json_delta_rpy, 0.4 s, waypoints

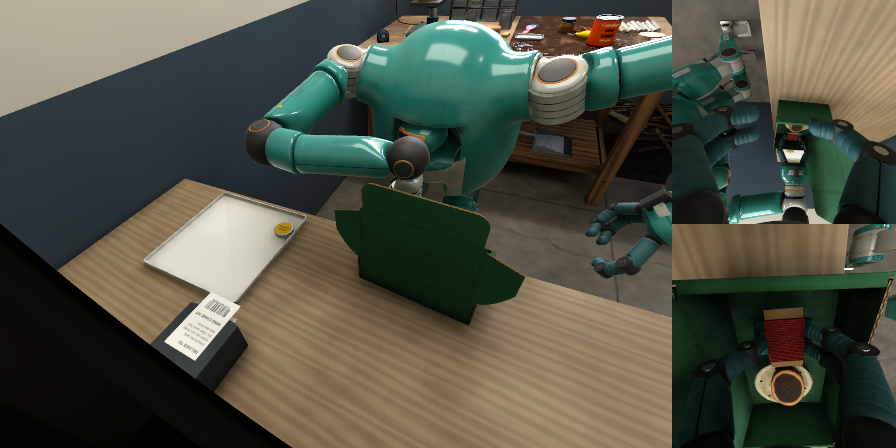R 406 31 48, -1 0 -100, -100 7 1, 38, tips 0 -26 145, 12 29 146, -12 29 147. L 363 347 143, -1 -50 -86, 100 -1 0, 49, tips 0 34 130, 12 -32 130, -12 -32 130. Base. Camera 871 164 576, -63 -39 -67, -46 88 -8

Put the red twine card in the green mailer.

{"right": {"position": {"x": 0.1, "y": -0.1, "z": 0.2}, "rotation": {"roll": 0.0, "pitch": 0.1, "yaw": 0.1}, "grip": 0.39, "thumb": {"thumb_x": 0.0, "thumb_y": -5.7, "thumb_z": 0.2}, "index": {"index_x": 0.0, "index_y": 6.3, "index_z": 0.0}, "middle": {"middle_x": 0.0, "middle_y": 6.3, "middle_z": 0.0}}, "left": {"position": {"x": 0.0, "y": -0.1, "z": 0.2}, "grip": 0.39, "thumb": {"thumb_x": 0.0, "thumb_y": -0.4, "thumb_z": 0.1}, "index": {"index_x": 0.0, "index_y": 0.1, "index_z": -0.1}, "middle": {"middle_x": 0.0, "middle_y": -0.1, "middle_z": -0.1}}}
